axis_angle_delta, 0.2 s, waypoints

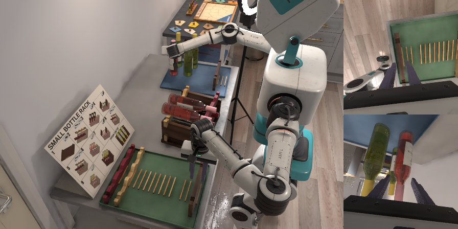R 702 -422 181, 32 -82 -47, 93 36 0, 72. L 293 379 129, 0 0 -100, 100 8 0, 33. Base. Camera 132 1050 1060, 28 -69 -67, -93 -36 -1

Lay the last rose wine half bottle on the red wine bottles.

right position: 0.0 0.0 -4.3; rotation: 0.40 -0.44 0.80 0.2
left position: 0.0 0.0 0.0; rotation: -0.47 0.88 0.05 0.1
